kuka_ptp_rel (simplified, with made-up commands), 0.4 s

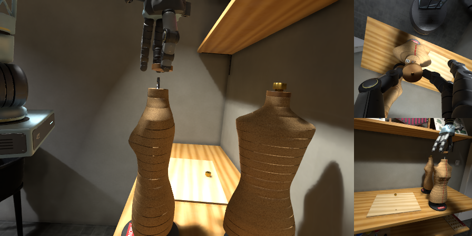R joints 54 2 23 110 -1 68 -116, 490 -260 499, 0 0 -100, 7 100 0, 44, tips 0 -36 176, 30 95 177, 0 32 177, -30 100 175. Torso joints 528. Camera 329 -735 449, 40 90 -17, 92 -40 7

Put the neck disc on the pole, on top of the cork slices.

PTP_REL {A1 0.15, A2 -0.53, A3 -0.42, A4 1.77, A5 0.23, A6 -1.35, A7 -0.63}
GRIP(29.2)
